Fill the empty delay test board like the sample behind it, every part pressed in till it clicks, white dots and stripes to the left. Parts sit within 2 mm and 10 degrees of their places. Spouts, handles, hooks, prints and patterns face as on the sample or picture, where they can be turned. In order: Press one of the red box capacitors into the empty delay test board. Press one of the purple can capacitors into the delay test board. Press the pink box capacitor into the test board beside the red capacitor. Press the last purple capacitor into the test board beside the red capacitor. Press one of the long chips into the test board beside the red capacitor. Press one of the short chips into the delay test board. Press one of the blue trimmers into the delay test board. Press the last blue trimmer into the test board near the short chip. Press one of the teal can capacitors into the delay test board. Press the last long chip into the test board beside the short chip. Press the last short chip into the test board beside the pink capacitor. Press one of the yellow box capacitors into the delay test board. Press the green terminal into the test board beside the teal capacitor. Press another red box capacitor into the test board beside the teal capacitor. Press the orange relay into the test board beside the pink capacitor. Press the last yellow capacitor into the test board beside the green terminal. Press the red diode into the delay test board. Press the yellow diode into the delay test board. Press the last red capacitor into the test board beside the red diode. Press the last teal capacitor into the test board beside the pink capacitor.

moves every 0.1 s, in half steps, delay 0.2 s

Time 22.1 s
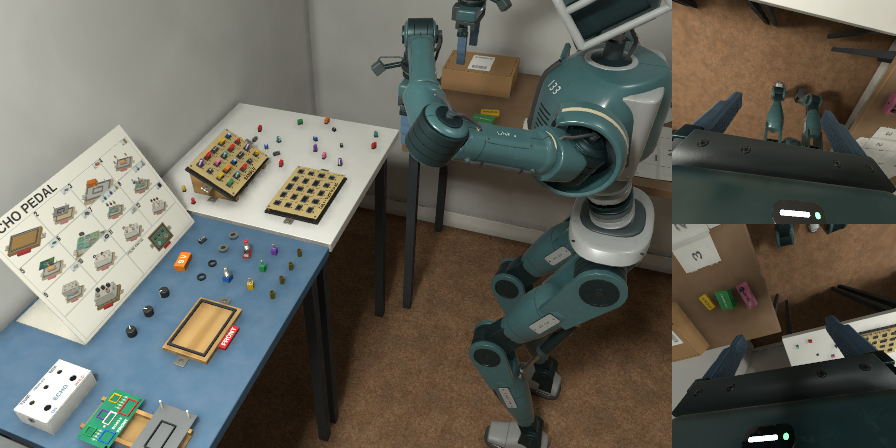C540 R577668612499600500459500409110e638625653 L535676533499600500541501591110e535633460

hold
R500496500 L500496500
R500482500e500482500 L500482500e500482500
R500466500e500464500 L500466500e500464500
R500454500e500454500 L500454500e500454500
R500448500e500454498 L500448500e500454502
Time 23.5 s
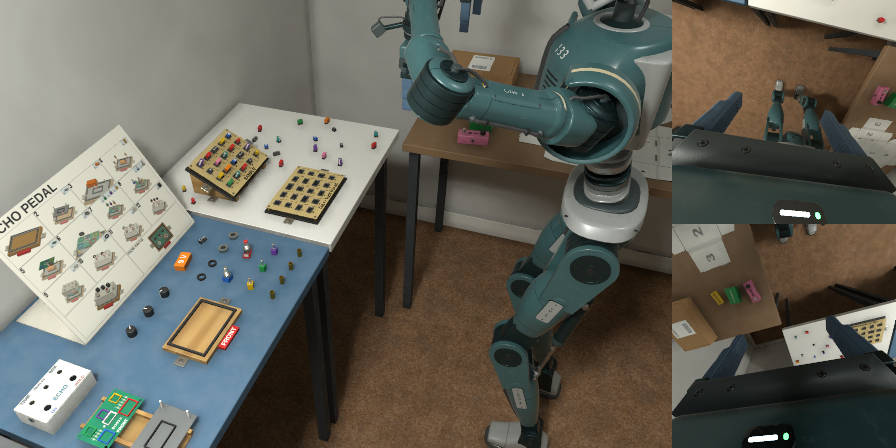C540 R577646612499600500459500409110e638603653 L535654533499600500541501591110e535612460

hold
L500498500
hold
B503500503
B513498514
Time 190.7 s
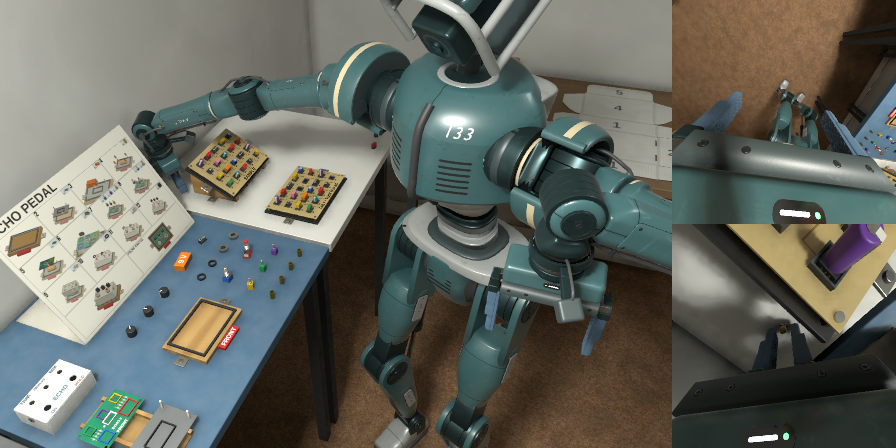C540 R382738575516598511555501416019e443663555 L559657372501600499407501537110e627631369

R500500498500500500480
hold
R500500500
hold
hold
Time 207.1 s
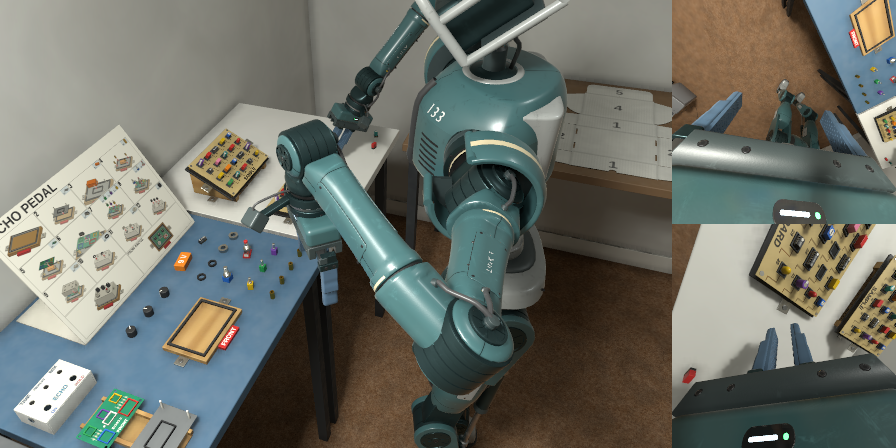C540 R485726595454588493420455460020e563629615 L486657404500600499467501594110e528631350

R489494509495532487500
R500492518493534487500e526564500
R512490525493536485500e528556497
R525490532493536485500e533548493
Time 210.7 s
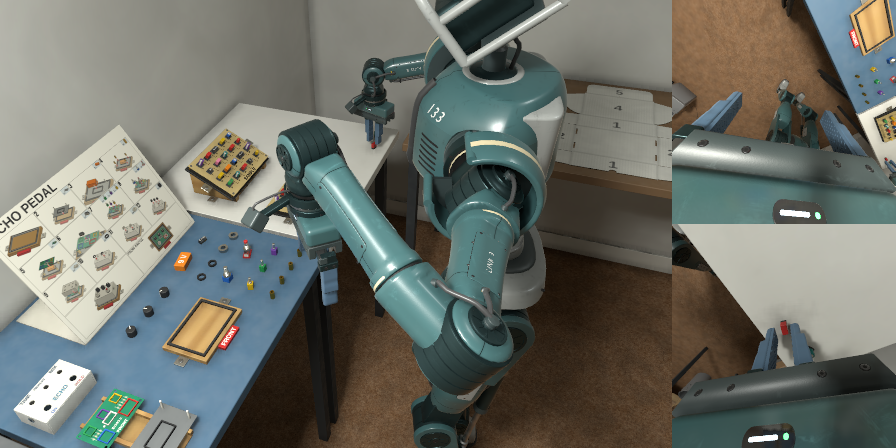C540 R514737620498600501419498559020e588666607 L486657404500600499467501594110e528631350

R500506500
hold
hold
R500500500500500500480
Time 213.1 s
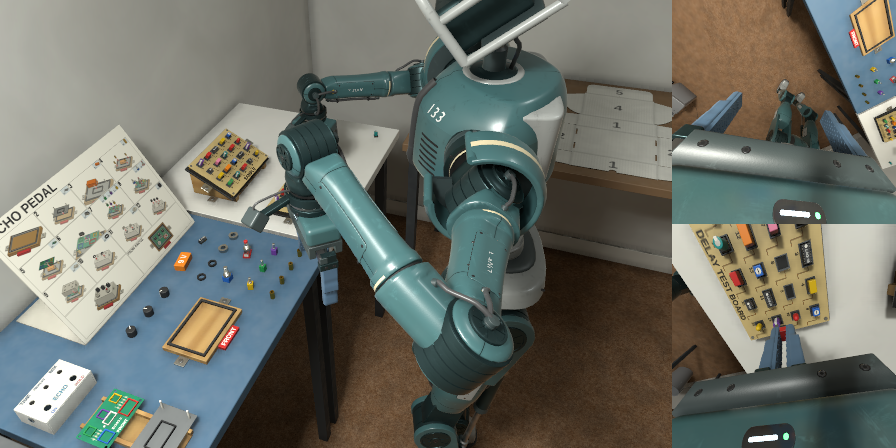C540 R472727581499600501408498539007e543684599 L486658404500600499467501594110e528631350

R491512491
hold
hold
R500500502
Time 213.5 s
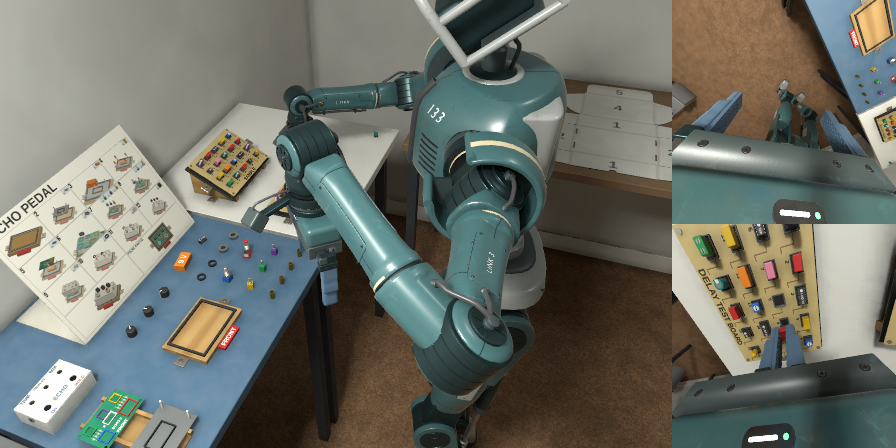C540 R468730576499600501407498536007e539686597 L486657404500600499467501594110e528631350

R500510502
R498520502
R500522500500498502500
R500518500
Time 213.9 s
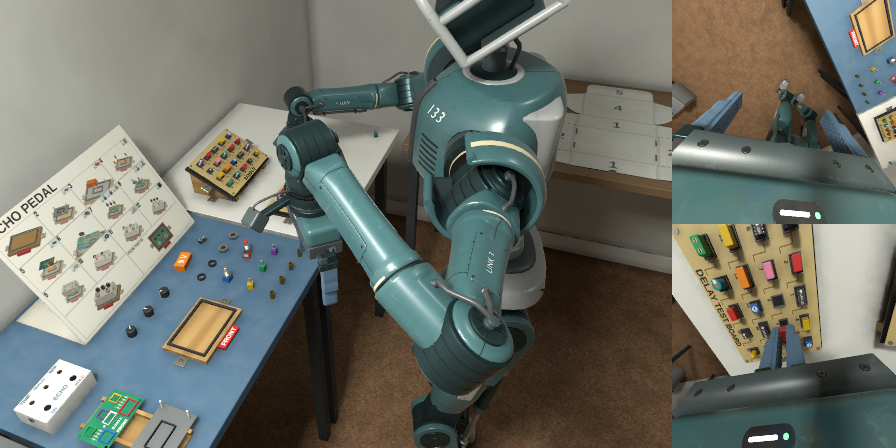C540 R467732577499600501407498536007e540686597 L486657404500600499467501594110e528631350

R500518500
R500520500
R500528500
R500534500
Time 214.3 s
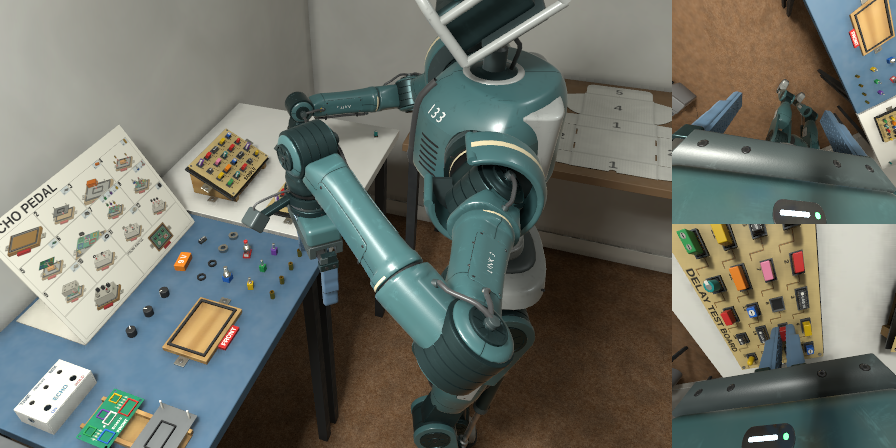C540 R467735577497600501407497536007e540686596 L486657404499600499467501594110e528631350

R500518502500500498500
R500502500
R500498500
hold
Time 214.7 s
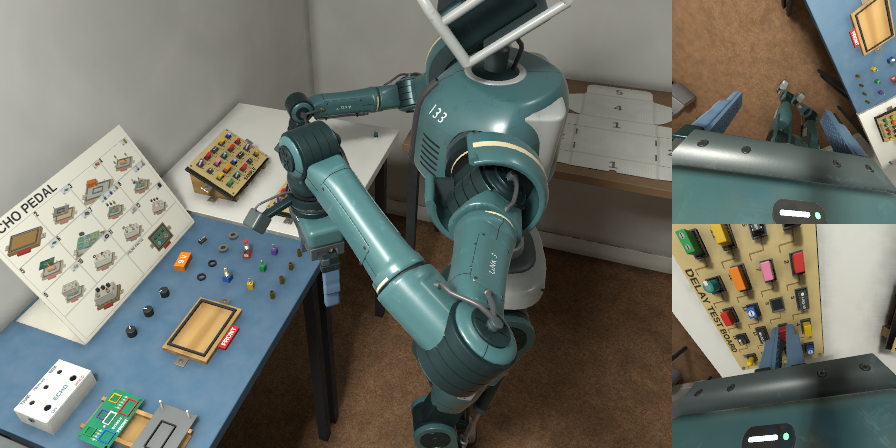C540 R467735577498600501407498536007e540686596 L486658404500600499467501594110e528631350

hold
hold
R500498500500500500513
hold
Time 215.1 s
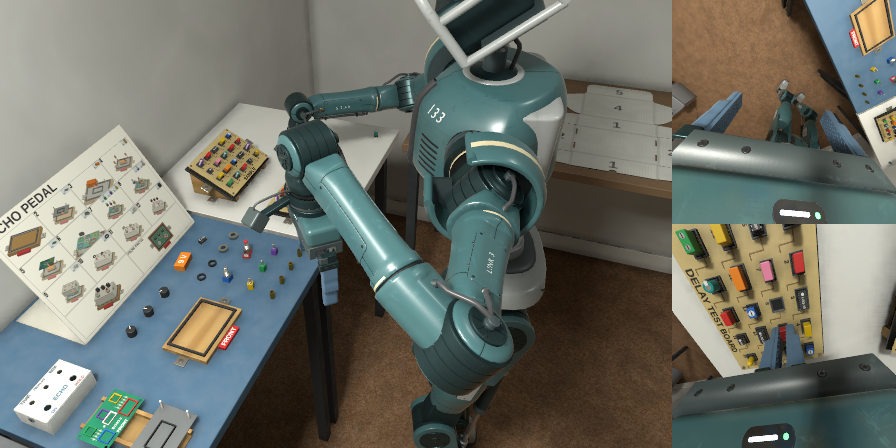C540 R467735577498600501407498536007e540686596 L486657404500600499467501594110e528631350

hold
hold
R500496502
R503476506
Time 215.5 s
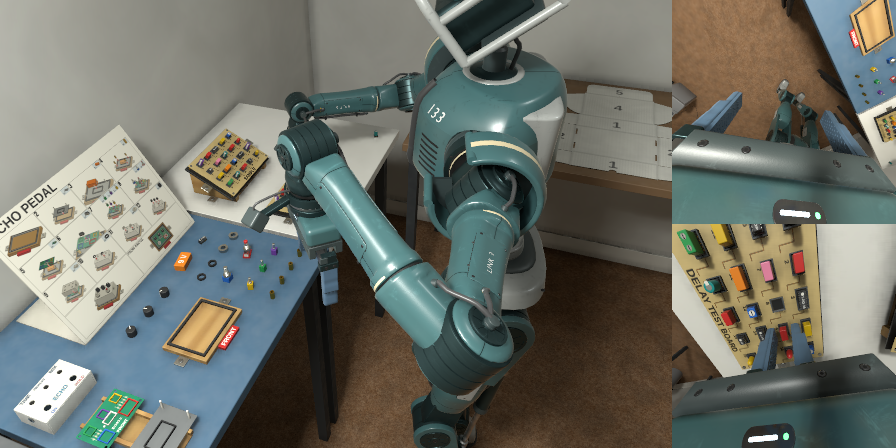C540 R467735577498600501407498536020e540686596 L486657404500600499467501594110e528631350

R511456513
R527448533e526476525
R541450552
R554464567
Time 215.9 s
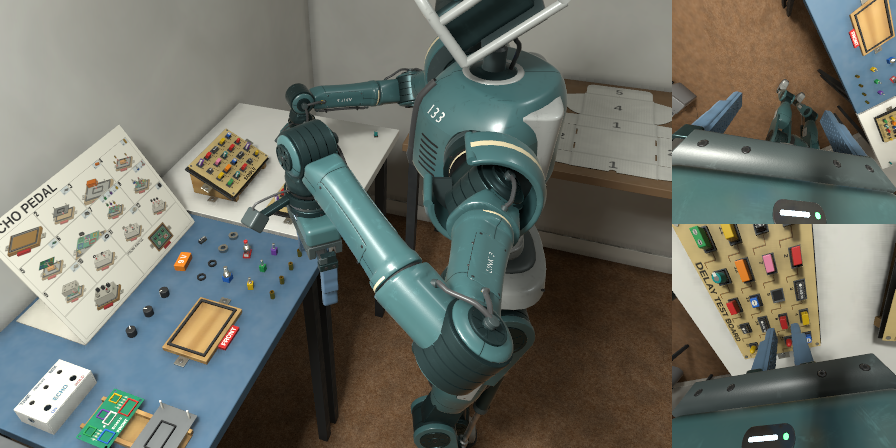C540 R470727580498600501407497536020e543683600 L486657404500600499467501594110e528631350

R561480576
R565494578
R565500578
R563506576
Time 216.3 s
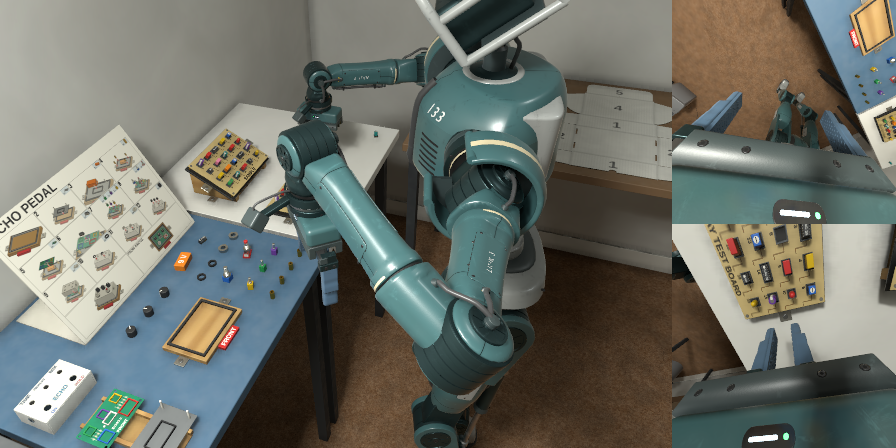C540 R483722595498600501407498535020e557671609 L486657404500600499467501594110e528631350

R561510576
R552510565502498500500e518346528
R541510552e483328514
R536510548e476370500
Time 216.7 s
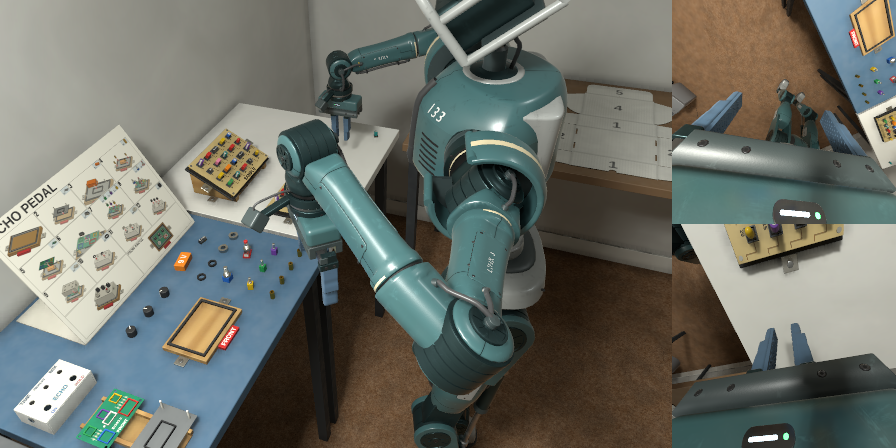C540 R495724610498600501406498534020e567647616 L486657404500600499467501594110e528631350

R543514556500500502500e489420493
R554520567e499450494
R559524574500498500500
R558526570
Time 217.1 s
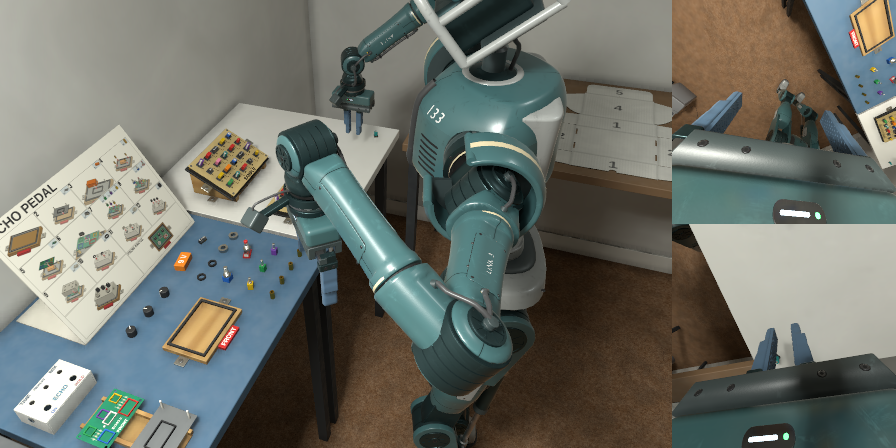C540 R505727622498600501406498534020e564626615 L486657404500600499467501594110e528631350

R549526557
R540526546
R525520528
hold
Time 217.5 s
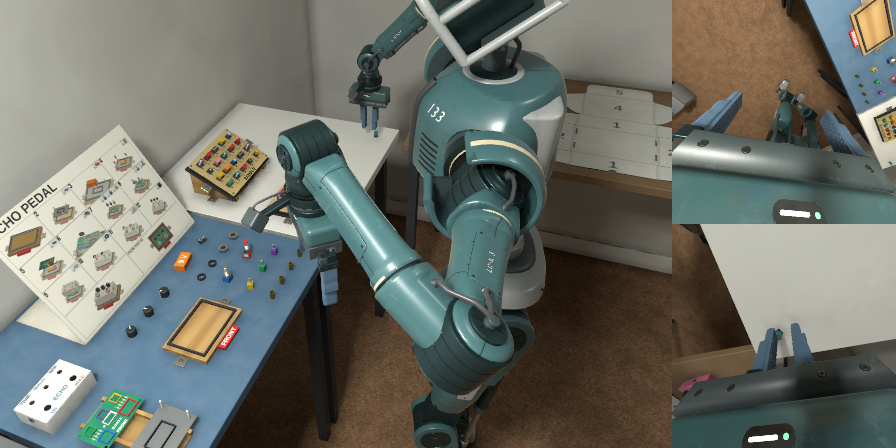C540 R515732635498600501406498533020e565625615 L486657404500600499467501594110e528631350

hold
hold
R500500500
R502502500
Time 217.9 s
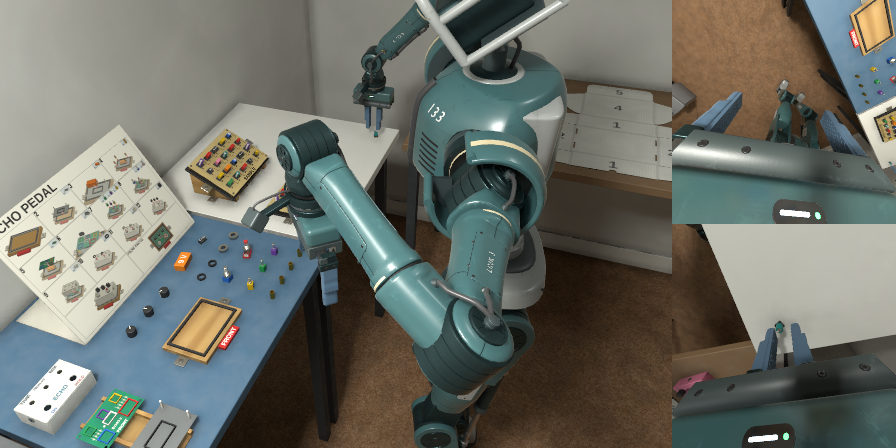C540 R517734636498600501406498533020e565626615 L486657404500600499467501594110e528631350

R508508501
R514516499500500498500
R510520499
R504520498
R500516500
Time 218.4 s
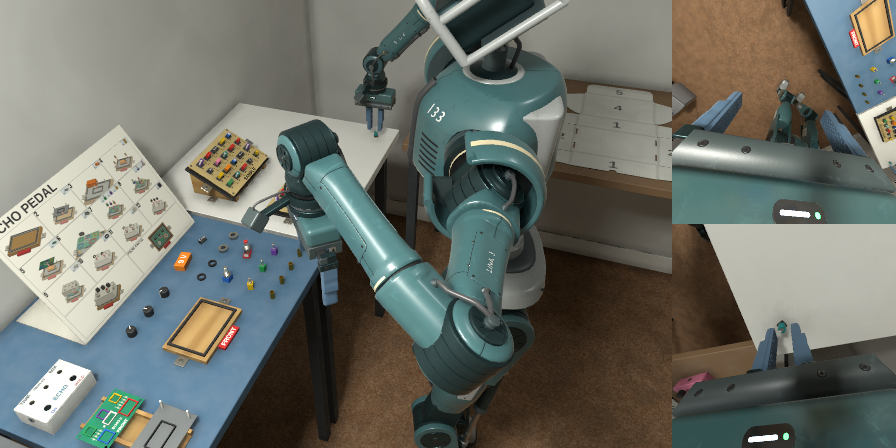C540 R518736637499600501406499533020e566628615 L486657404500600499467501594110e528631350

R500512500
R500508500
hold
hold
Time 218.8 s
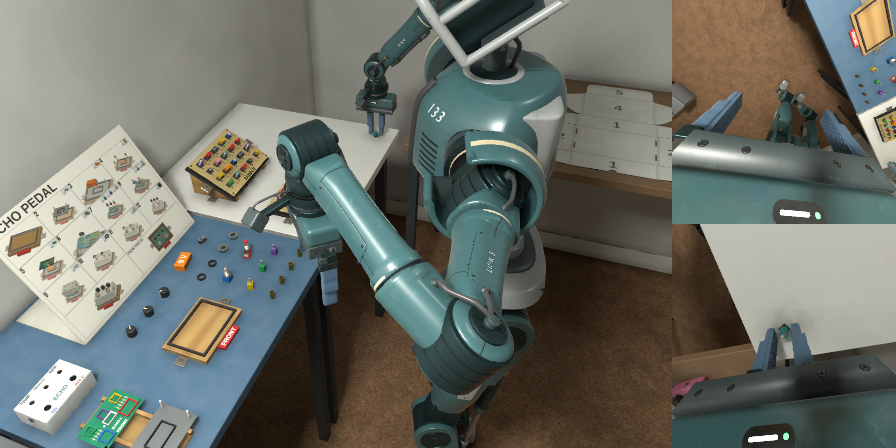C540 R518739636499600501406499533020e566630615 L486657404500600499467501594110e528631350

R500498500498500500479
hold
R500500500500500500500
hold
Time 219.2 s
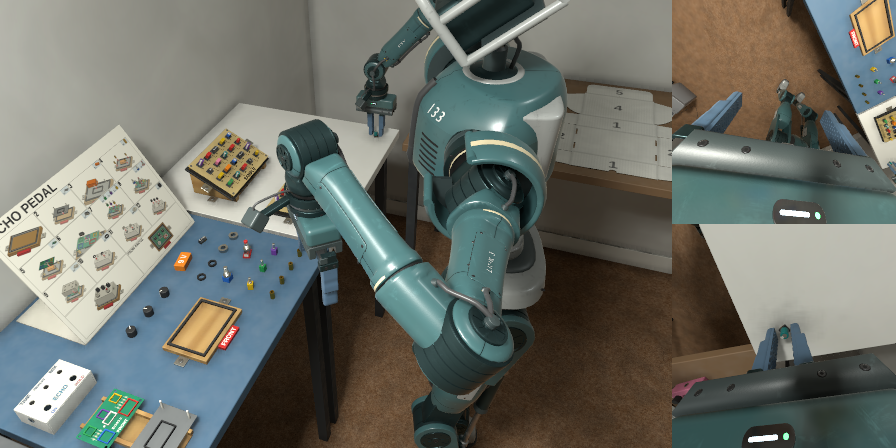C540 R518739637499600500406499533011e566630615 L486657404500600499467501594110e528631350

hold
R493492493500510500500
R482478480500526500500
R469470463500542500500
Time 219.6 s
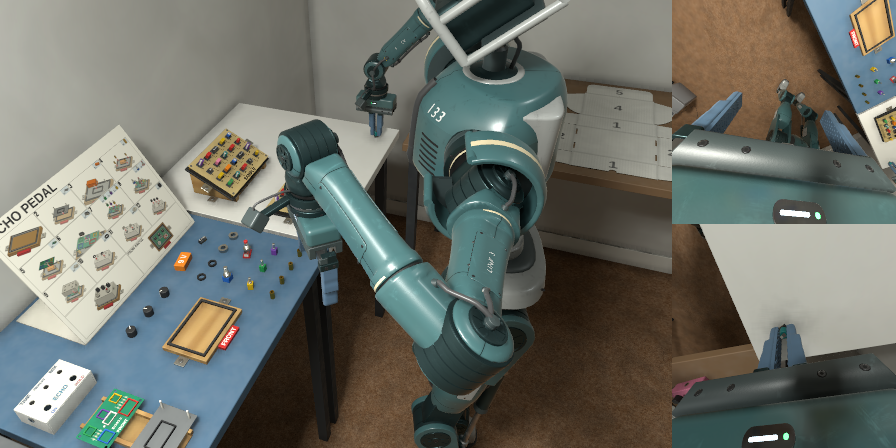C540 R518739636499600501406499534009e566630615 L486657404500600499467501594110e528631350

R457470446500554498500
R448476435498558498500
R442482430498560500500
R443486426498562500500
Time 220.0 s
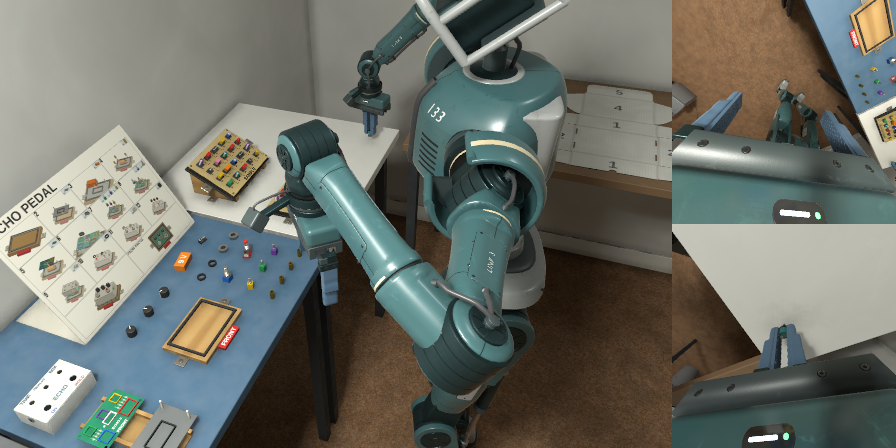C540 R511733627500600501422500562009e565629615 L486657404500600499467501594110e528631350

R443488424498562500500
R443490426500562500500
R442492428500564500500e500654478
R441492426500562498500
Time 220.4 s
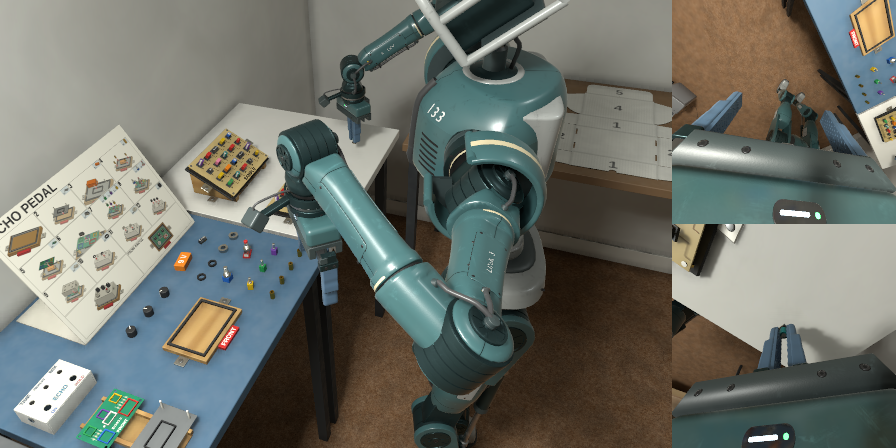C540 R499730611500600500456500590009e567649615 L486657404500600499467501594110e528631350

R441492422500560498500
R441494422500560500500
R443498424500560500500
R443500424500560498500
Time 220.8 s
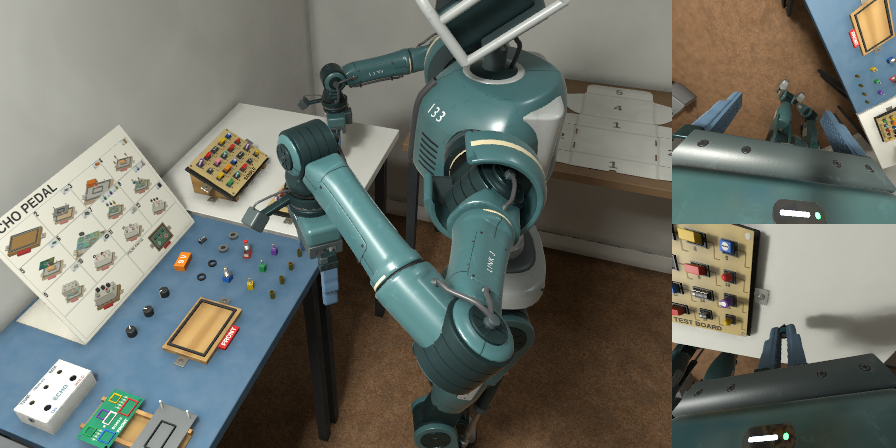C540 R488728598499600500495500600009e562668610 L486657404500600499467501594110e528631350

R443500424500562498500
R445502427500560500500e435556446
R448504431502560500500e438540452
R455510440502556500500e445522463
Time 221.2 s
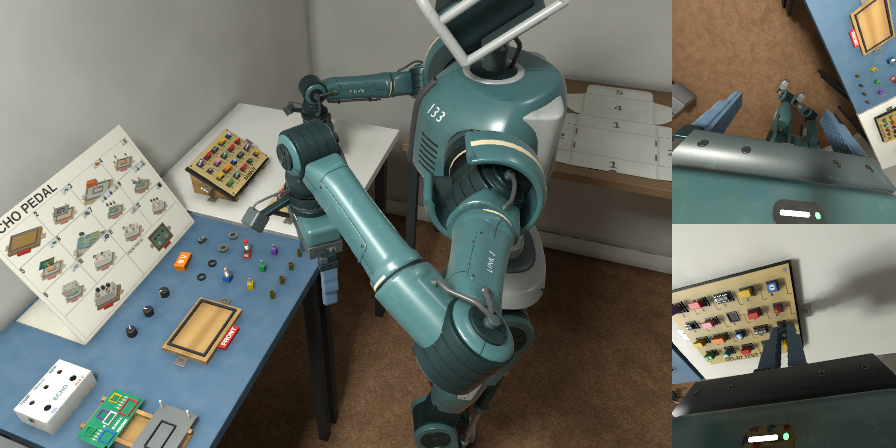C540 R474728580499600500545500589009e544686598 L486657404500600499467501594110e528631350

R466514455500546500500
R481514472500530500500
R493506489500514500500
hold
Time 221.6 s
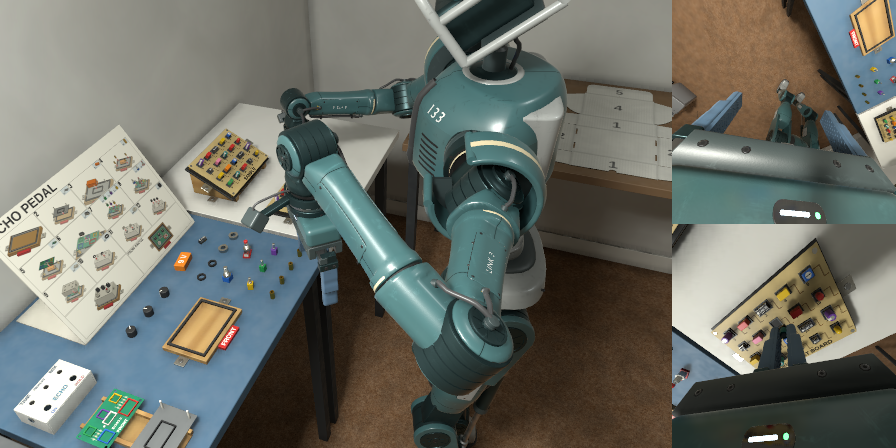C540 R465730569499600501574501567009e535690591 L486657404500600499467501594110e528631350

R500500500
hold
R498506500
R498516502502498500500
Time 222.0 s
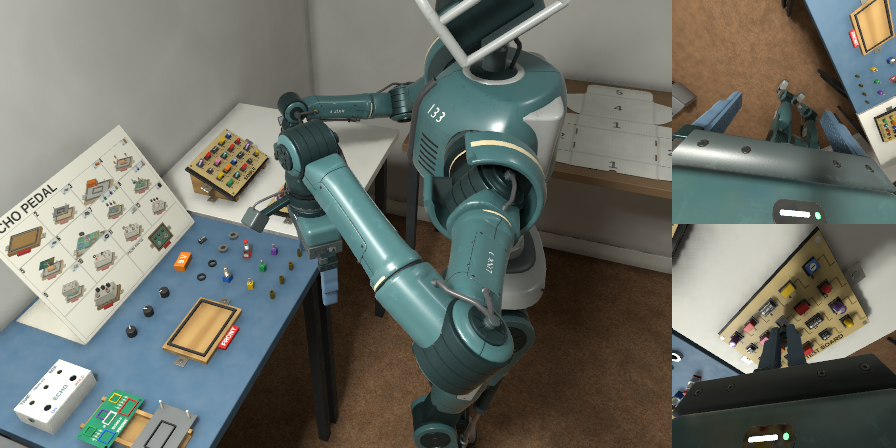C540 R465730568499600501577501564009e535690591 L486657404500600499467501594110e528631350

R498522502
R498520502
R500518500
R502518500
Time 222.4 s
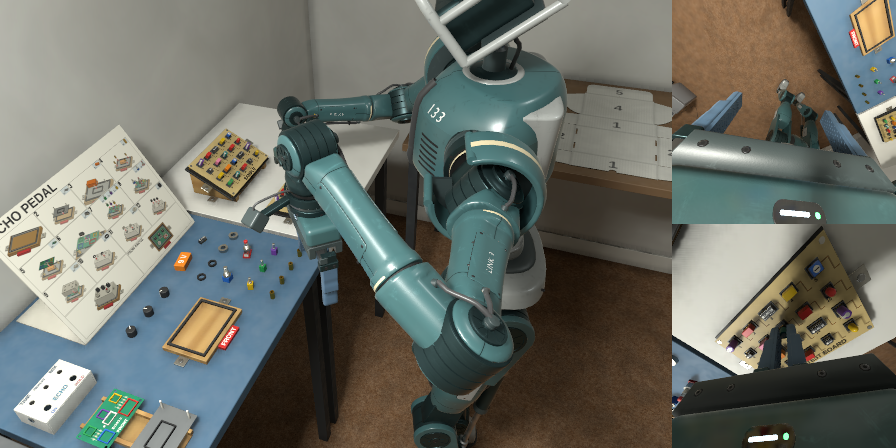C540 R464734568499600501576500565009e535691590 L486657404500600499467501594110e528631350

R502526500
R502536500500500500500
R502526498
R502510498
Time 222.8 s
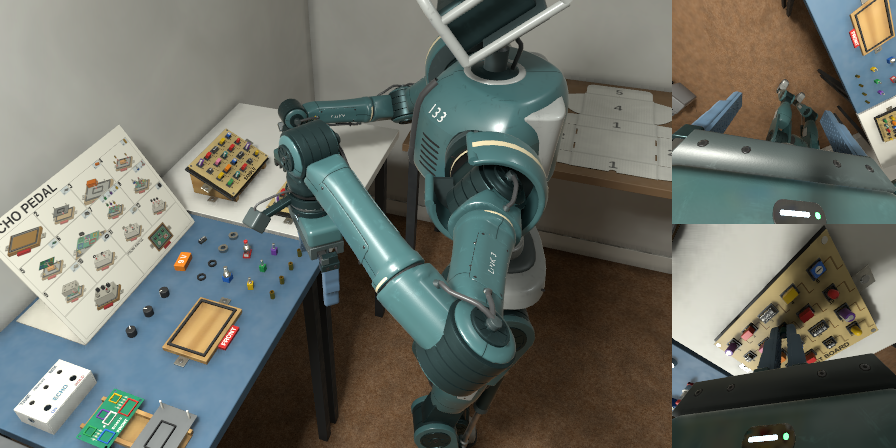C540 R464735568497600502576501565010e536691590 L486657404499600499467501594110e528631350

R502502498
hold
hold
hold
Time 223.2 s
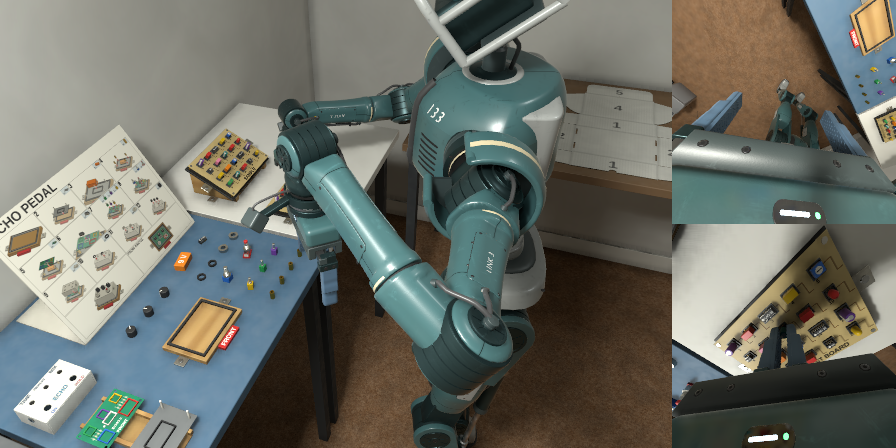C540 R464735568498600502576501565010e536691590 L486658404500600499467501594110e528631350

R502500498500500498510
hold
hold
hold
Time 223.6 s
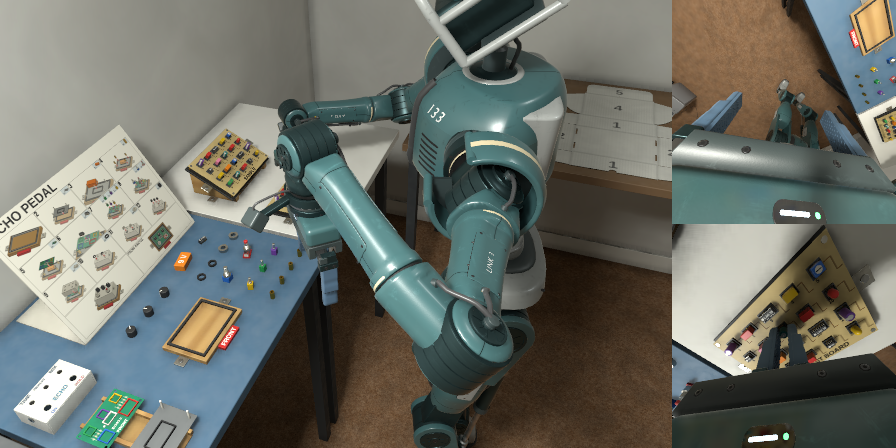C540 R464735568498600502576500565020e536691590 L486657404500600499467501594110e528631350

hold
R500488500
R500470500
R500468502e495484514
R500484500
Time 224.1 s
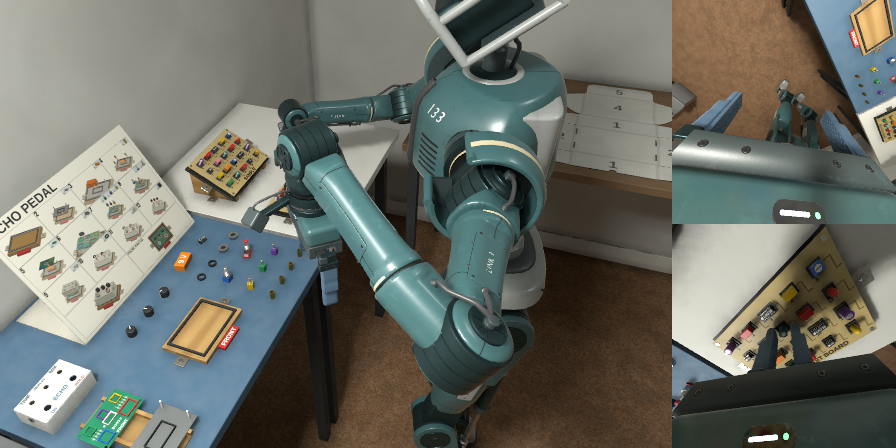C540 R464733568498600502576500565020e535690591 L486657404500600499467501594110e528631350

hold
hold
R500494500498500500540
R498466500498500500540e493476515
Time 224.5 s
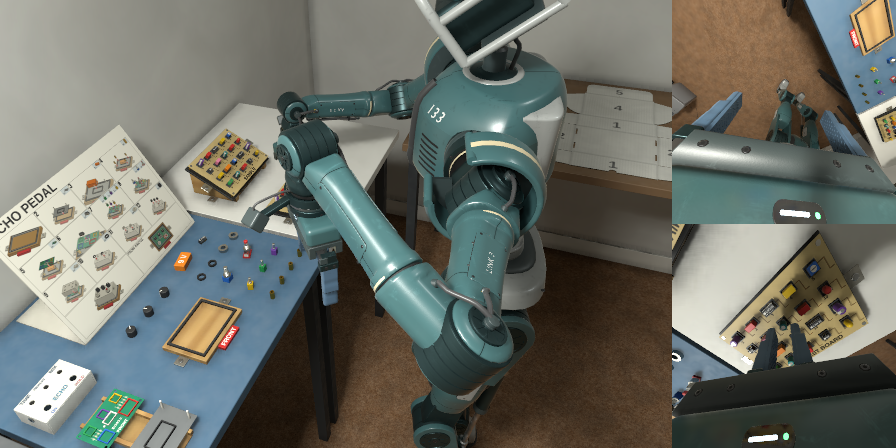C540 R464730568498600502576500565020e534689592 L486657404500600499467501594110e528631350

R498434500500500502540e485454531
R500418500502500500540e481442534
R500416500500500500540e479442530
R500426500500500500540e482446524
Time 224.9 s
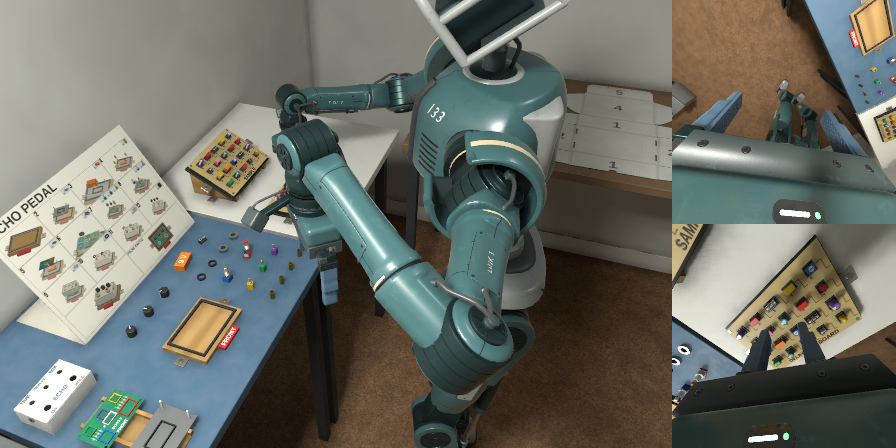C540 R464720568498600502576501565047e532681597 L486657404500600499467501594110e528631350

R500444500500498500540e486458517
R500468500500498500540e493476509
hold
hold
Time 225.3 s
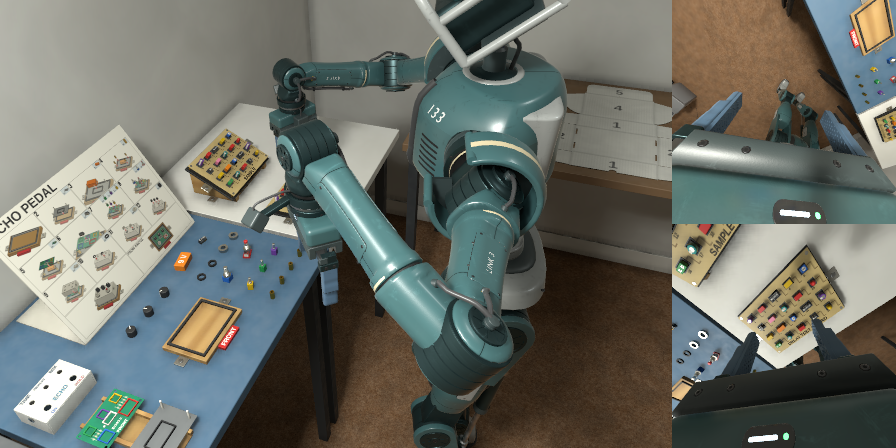C540 R464706568498600502576501565083e529672601 L486657404500600499467501594110e528631350

hold
hold
hold
hold
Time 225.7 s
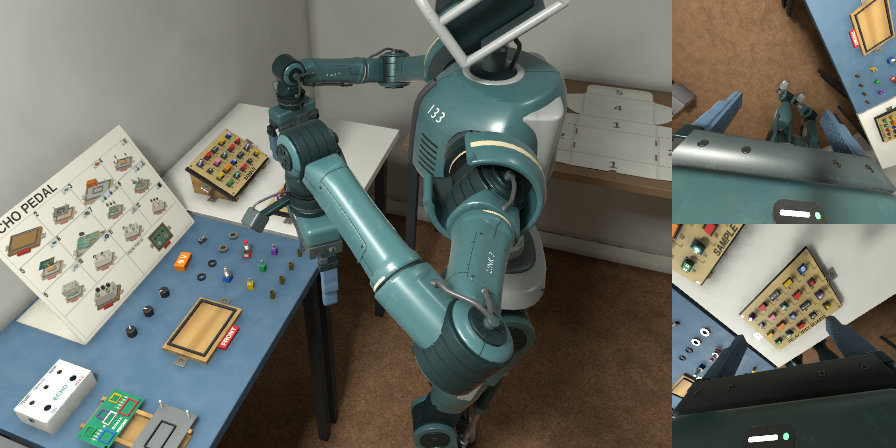C540 R465706568498600502576501565110e529672601 L486657404500600499467501594110e528631350

hold
hold
hold
hold
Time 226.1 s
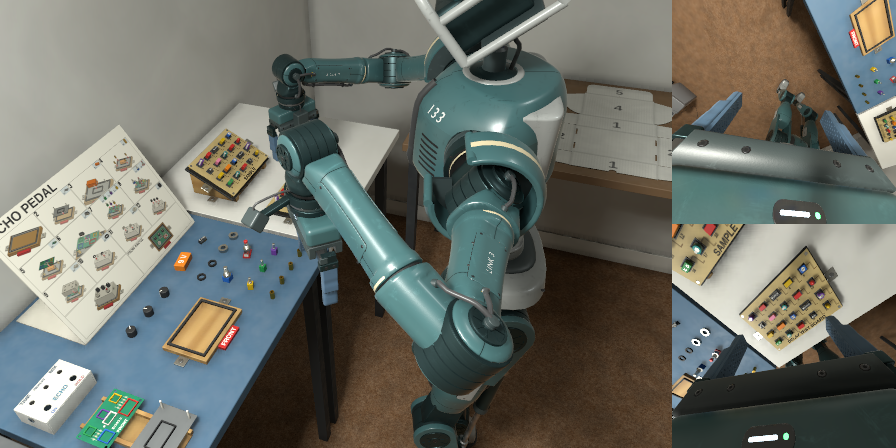C540 R465706568498600502576501565110e529672601 L486657404500600499467501594110e528631350

hold
hold
hold
hold
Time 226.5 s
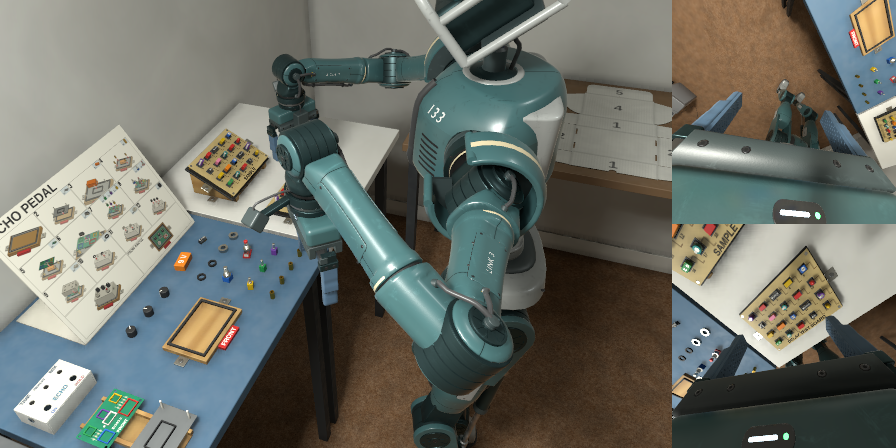C540 R465706568498600502576501565110e529672601 L486657404500600499467501594110e528631350

done
